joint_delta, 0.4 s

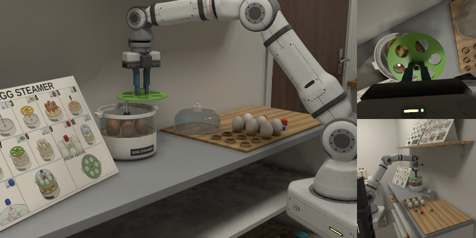R joints 50 32 67 0 81 37, 461 -469 196, 0 1 -100, -100 -7 0, 19. Torso joints 433. Base. Camera 998 974 477, -41 -88 -24, -91 42 0

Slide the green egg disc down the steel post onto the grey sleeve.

R466541432500527534481 B500500500
